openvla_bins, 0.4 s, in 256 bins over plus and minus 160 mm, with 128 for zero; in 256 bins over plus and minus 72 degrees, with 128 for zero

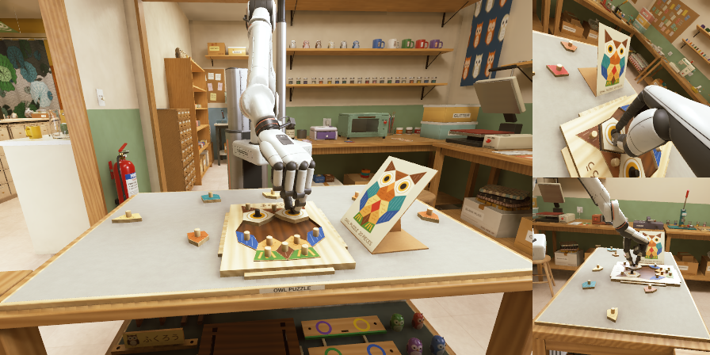R 69 69 633, 1 97 23, 57 19 -80, 0, tips 21 50 176, 23 80 178, 9 63 92, -15 60 82, -31 59 74. Base. Camera 1119, -1 -96 -27

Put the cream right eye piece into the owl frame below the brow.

130 130 133 128 128 128 0 128 128 128 128 128 128 128 128 128 128 128 128 128 128 128 128 128 128
